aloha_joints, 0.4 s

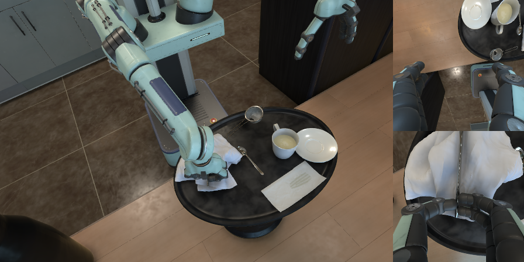R joints -6 85 0 34 -41 86 -80, 743 -90 704, -16 6 -99, 36 93 0, 0, tips 0 -14 158, 15 8 160, -15 8 160. L joints 8 30 -7 87 -38 70 65, 612 409 961, 0 0 -100, -2 -100 0, 152, tips 0 88 177, 15 -87 178, -15 -87 178. Torso joints 479. Camera 1149 -163 1486, -61 11 -78, 37 92 -16
[0.134, 0.517, -0.119, 1.522, -0.665, 1.229, 1.132, 1.00, 0.000, 0.088, 0.177, 0.015, -0.087, 0.178, -0.015, -0.087, 0.178, -0.101, 1.482, -0.006, 0.598, -0.709, 1.506, -1.405, 0.00, 0.000, -0.014, 0.158, 0.015, 0.008, 0.160, -0.015, 0.008, 0.160, 0.479]

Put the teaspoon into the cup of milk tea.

[0.112, 0.597, -0.056, 1.504, -0.699, 1.194, 0.944, 0.80, 0.000, 0.074, 0.177, 0.015, -0.069, 0.178, -0.015, -0.069, 0.178, -0.109, 1.446, -0.007, 0.630, -0.709, 1.513, -1.403, 0.16, 0.000, -0.024, 0.159, 0.015, 0.023, 0.160, -0.015, 0.022, 0.160, 0.479]
